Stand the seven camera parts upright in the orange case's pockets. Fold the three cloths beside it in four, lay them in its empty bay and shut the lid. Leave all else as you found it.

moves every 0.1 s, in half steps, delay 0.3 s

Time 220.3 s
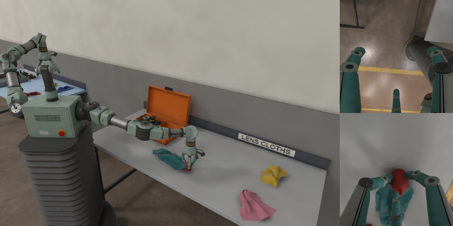C527 R533737538500600500407500462035t500482646i527515646m476513646e466667523 L270625679500600500600500497142t500582647i571459647m429459647e239593622

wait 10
R500500497
R501504496
R504508495
R504508495501500498500
R502506497
R500502497
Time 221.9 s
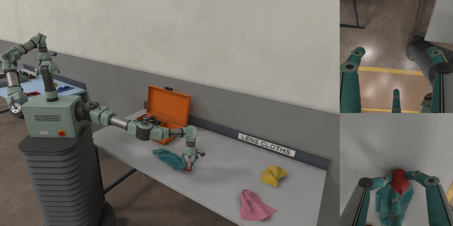C527 R534738537500600500407500463035t500482646i527515646m476513646e466668523 L270625679500600500600500497142t500582647i571459647m429459647e239593622

hold
hold
hold
hold
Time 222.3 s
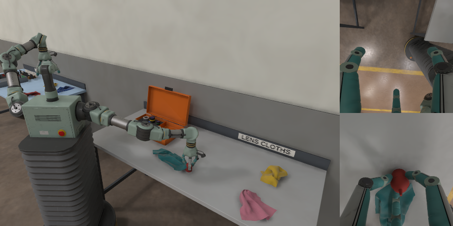C527 R534739537500600500407500463035t500482646i527515646m476513646e466669524 L270625679500600500600500497142t500582647i571459647m429459647e239593622

Rt500508496i485492494m514493494
Rt500493499i497498498m501500498
Rt500478501i509505500m489508500
Rt500479501i512508500m485510500
Rt500479501i514509501m484511501
Rt500489500i508505501m491505501
Ri503502500m497502500
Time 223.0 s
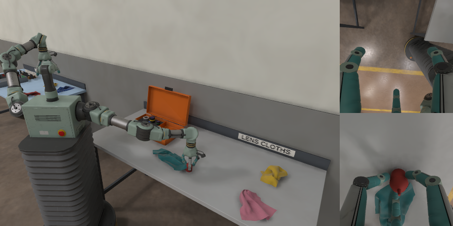C527 R534739537500600500407500463049t500469646i530516646m472516646e466669524 L270625679500600500600500497142t500582647i571459647m429459647e239593622

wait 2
R494502498
R490508500
R487514500
R486516502e492520491
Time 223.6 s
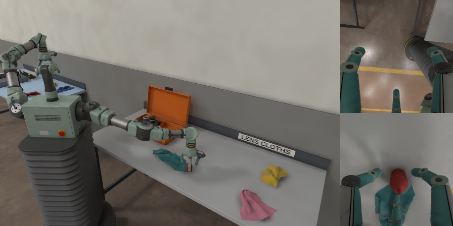C527 R534739537500600500407500463076t500454647i540523647m460523646e466669524 L270625679500600500600500497142t500582647i571459647m429459647e239593622

R487516500
R490514500500500500500
R493510499
R494510501
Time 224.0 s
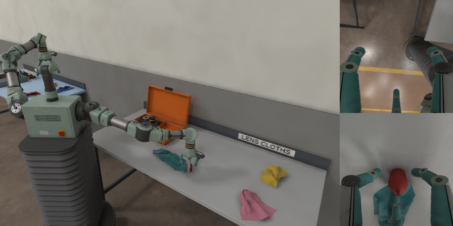C527 R533742537500600500407500463076t500454647i540523647m460523646e465671522 L270625679500600500600500497142t500582647i571459647m429459647e239593622

R494508501
R496508499
hold
hold
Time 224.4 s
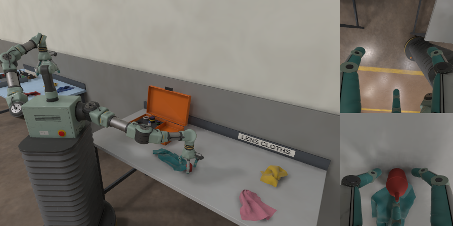C527 R532744538500600500407500463076t500454647i540523647m460523646e464672522 L270625679500600500600500497142t500582647i571459647m429459647e239593621

hold
hold
R496500499
R493502502
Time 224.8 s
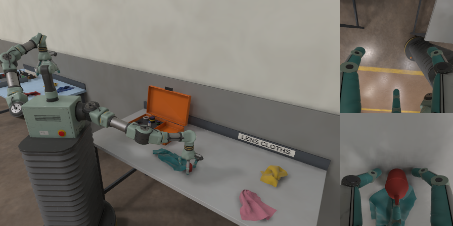C527 R532745538500600500407500462076t500454647i540523647m460523646e464673522 L270625679500600500600500497142t500582647i571459647m429459647e239593621

R488502506
R483502509500500500500i499500500
R479500514i498500500m500500501
R476500514
R478500515m499501501
R476502514
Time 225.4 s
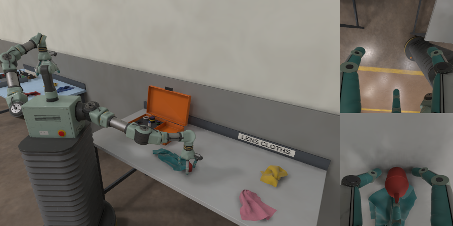C527 R530745539500600500407500462075t500454647i541522646m461522646e463673520 L270625679500600500600500497142t500582647i571459647m429459647e239593622

R476502514m497502501
R476502514m496502501
R479502514i499501501
R482502513m495503501
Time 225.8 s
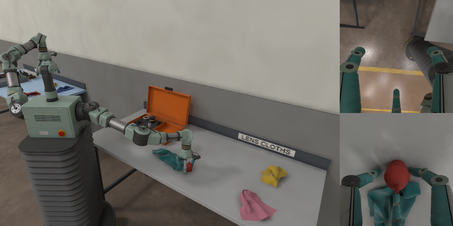C527 R527745541500600500407500462074t500454647i540522646m463521646e462673517 L270625679500600500600500497142t500582647i571459647m429459647e239593622

R485502509
hold
R494502501i498501500m496502501
Ri497501500
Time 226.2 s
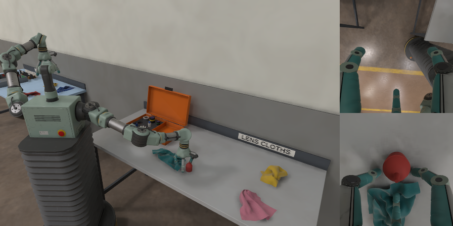C527 R524745544500600500407500462075t500454647i540523647m461522646e461673516 L270625679500600500600500497142t500582647i571459647m429459647e239593622

hold
Rm497502501
R498500499
R498494499
R498484499
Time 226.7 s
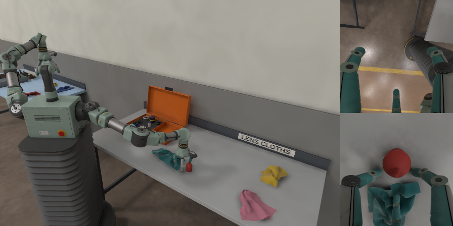C527 R523745544500600500407500462076t500454647i539523647m460523647e461673515 L270625679500600500600500497142t500582647i571459647m429459647e239593622

R498472499i500499500
R501462496t500504500i497497500m503499500
R506464489t500505500i496496500m509495499
R515470484t500505500e508490509
R525482479t500505500i497498500m505497499
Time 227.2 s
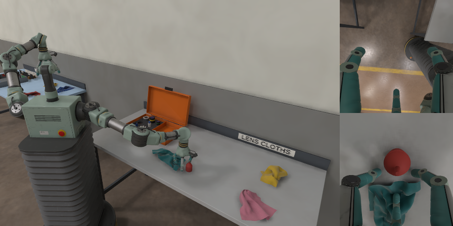C527 R523742544500600500407500462076t500455647i538523647m458524648e460671515 L271625679500600500600500497142t500582647i571459647m429459647e239593622

R531490474t500503499i497498499
R531496471t500507499i491495498m507496499
R531498471t500503499i497498499m503498499
R527498473t500500501i501501500m500499500
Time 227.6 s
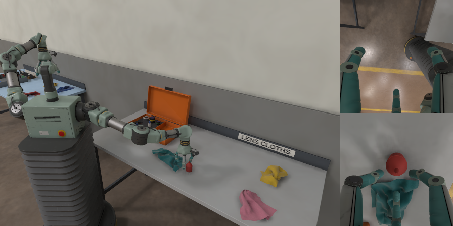C527 R527739541500600500407500462062t500461647i533520647m466520646e462670516 L270625679500600500600500497142t500582647i571459647m429459647e239593621

R523498477t500498501i504502501
R515496484m498501501
hold
hold
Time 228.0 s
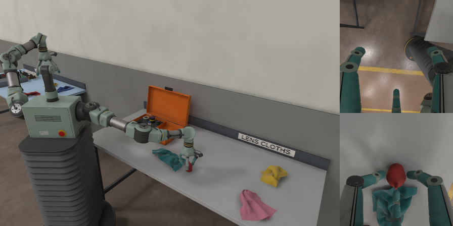C527 R531739537500600500407500462058t500463647i531518646m468518646e464669520 L270625679500600500600500497142t500582647i571459647m429459647e239593621

Rt500505500i497498500m504498500
Rt500506500i496498500
Rt500506500i496498500m505498500
Rt500506500i496498500m505498500
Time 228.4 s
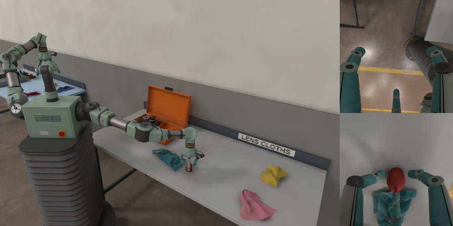C527 R533739536500600500407500462059t500462647i532519646m467519647e465669521 L270625679500600500600500497142t500582647i571459647m429459647e239593621

Rt500506500i496498500m504497500
Rt500506500i496498500m504497500
Rt500506500i496498500m504497500
Rt500506500i496497500m505498500
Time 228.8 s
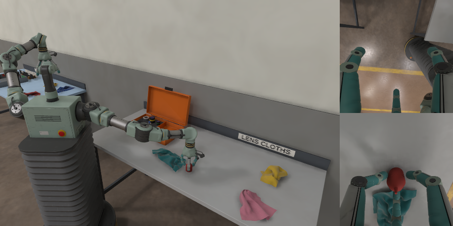C527 R533739536500600500407500462045t500471647i527516646m473516647e465669521 L270625679500600500600500497142t500582647i571459647m429459647e239593621

Rt500501500i500499500m505497500
Rt500505498i494496498m506496498
Rt500510495i488492494m512493494
R498498499i487493494
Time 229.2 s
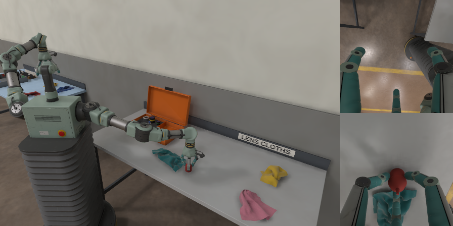C527 R533739536500600500407500462039t500475648i525515647m476514647e465669521 L270625679500600500600500497142t500582647i571459647m429459647e239593621

Ri487493495
hold
Ri488493496
hold
hold
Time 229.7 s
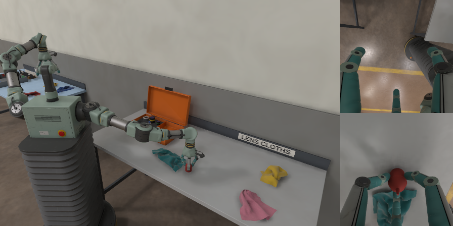C527 R533739536500600500407500462036t500476646i524514646m477513646e465669522 L270625679500600500600500497142t500582647i571459647m429459647e239593621

R498488499
R498478499
R498458499
R498438499
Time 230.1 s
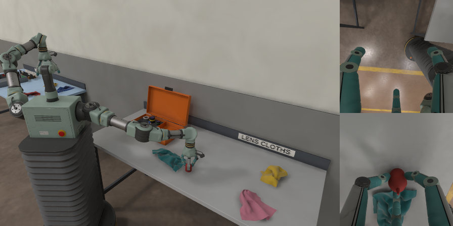C527 R533739536500600500407500462036t500476646i525515646m477513646e465669522 L270625679500600500600500497142t500582647i571459647m429459647e239593621

R497424498
R496414499
R493412505e501454493
R490414512e498458493
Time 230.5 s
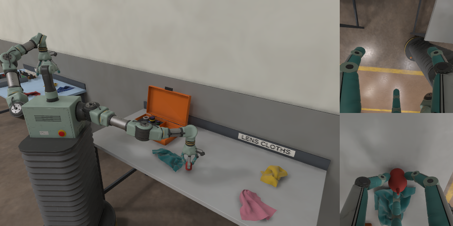C527 R533733536500600500407500462036t500476646i525515646m477513646e465664520 L270625679500600500600500497142t500582647i571459647m429459647e239593621

R477424532500506500500e493468487
R462438554500512500500t500509497m510493496
R448458578500518500500i487493495
R437474598500520500500
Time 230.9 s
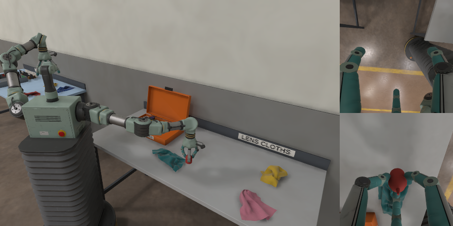C527 R532720538500600500407500462036t500476646i525515646m477513646e464657518 L270625679500600500600500497142t500582647i571459647m429459647e240593621

R431486609499522502500
R427490613502522501500e505514509
R426492615502522501500i488493495e511520519
R424492614502522501500
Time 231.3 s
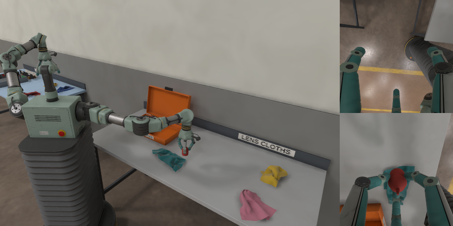C527 R525714550501600500404500471036t500476647i524515646m477513646e463656516 L270625679500600500600500497142t500582647i571459647m429459647e239593621

R426492612500522500500
R428492609500522500500
R436492600500520500500
R444492586502518501500e519514541
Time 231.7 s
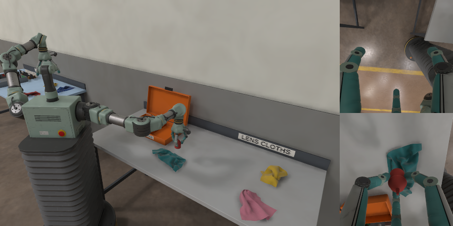C527 R514713568500600500402500482036t500476647i524515646m477513646e464658519 L270625679500600500600500497142t500582647i571459647m429459647e239593621

R457494563502514501500
R472494542m511495495
R483496522
hold
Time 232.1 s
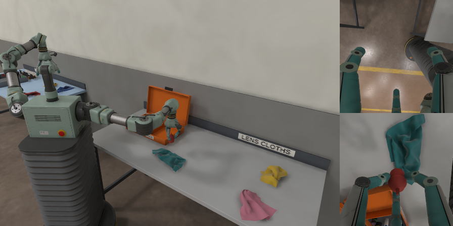C527 R504712584500600499400500493036t500476647i524515646m477513646e467660525 L270625679500600500600500497142t500582647i571459647m429459647e239593621

hold
hold
hold
R498496499
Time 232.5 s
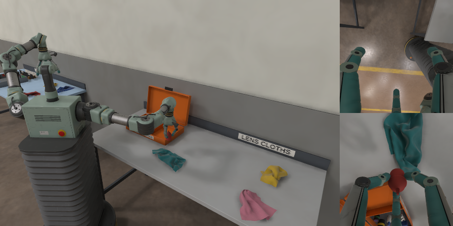C527 R501712588500600500400500496036t500476647i524515646m477513646e468660526 L270625679500600500600500497142t500582647i571459647m429459647e239593621

R497496500500502500500
R492496507
R486496517500504500500
R476496537500508500500
R464496558500512500500
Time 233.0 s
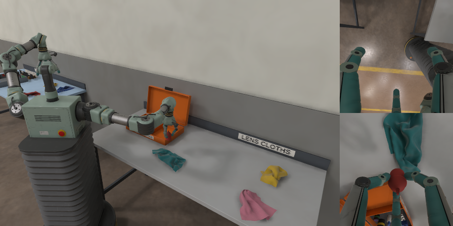C527 R501712588500600500400500496036t500476647i524515646m477513646e468660526 L270625679500600500600500497142t500582647i571459647m429459647e239593621

R449496582500516500500
R437496601500520500500e524508576
R430498613500524500500
R427496621500524500500
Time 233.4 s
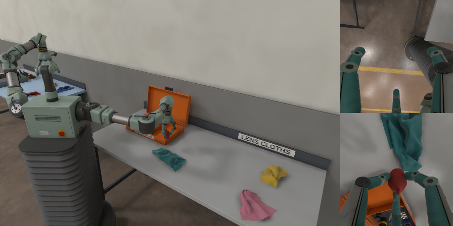C527 R497712596500600500400500502036t500476647i524515646m477513646e470660531 L270625679500600500600500497142t500582647i571459647m429459647e239593621

R425496622500526500500
R425496622502524501500
R425496622503526500500
R424496621503526500500
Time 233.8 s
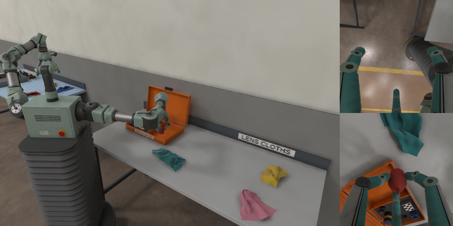C527 R486713614500600499401500514036t500476647i524515646m477513646e474660546 L270625679500600500600500497142t500582647i571459647m429459647e239593621

R424496621501526498500t500510496i487491494m513494496
R424498621500524500500
R424498624500524500500
R424498624502524501500i486492494e477466635
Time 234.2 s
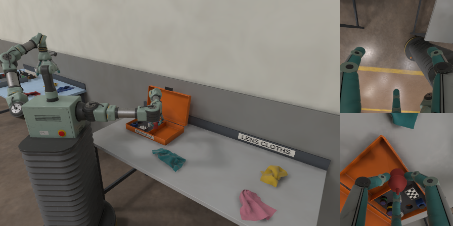C527 R475713634500600500404500528036t500476647i524514646m477513646e475656563 L270625679500600500600500497142t500582647i571459647m429459647e239593621

R424496624502526501500e470470637
R424496621502526501500t500511496m513493495
R424496621501526498500t500512495i484491493m514492494
R424496621501524498500
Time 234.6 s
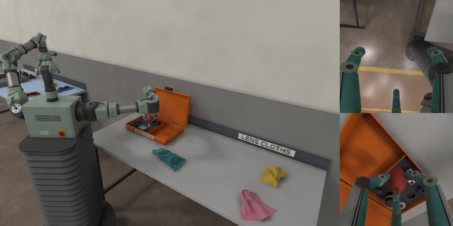C527 R463713653500600499408500540036t500476646i524514646m477513646e473652583 L270625679500600500600500497142t500582647i571459647m429459647e239593621

R424496621501524498500
R426498618502524501500
R435502604502522501500
R445506584503518500500
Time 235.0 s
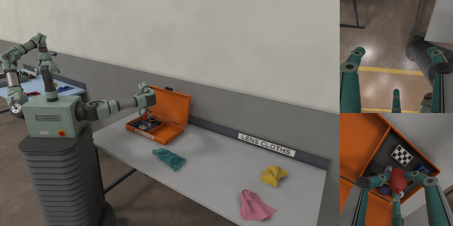C527 R452713672500600499415501552036t500477646i524514646m477513646e465649603 L270625679500600500600500497142t500582647i571459647m429459647e239593621

R462520554
R476532530
R490544512
R498548503500502500500
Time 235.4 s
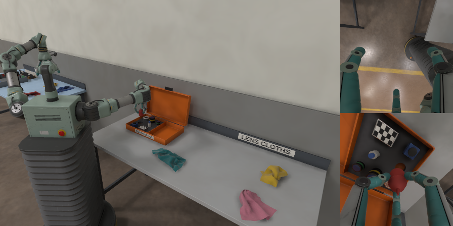C527 R443714687500600500421500561036t500477646i524514646m477513646e456650618 L270625679500600500600500497142t500582647i571459647m429459647e239593621

R498552499
R498550499
R497546498
R497536498
